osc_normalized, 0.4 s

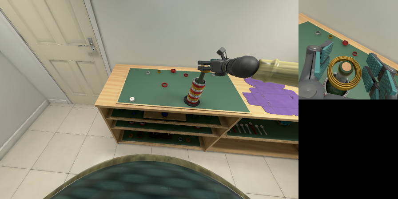R 755 -275 327, 84 27 -46, 31 -95 0, 70. Base. Camera 129 6 688, 67 6 -74, 8 -100 0

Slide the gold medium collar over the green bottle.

[-0.002, 0.003, -0.386, 0.000, 0.000, 0.000, -0.12, 0.000, 0.000, 0.000]
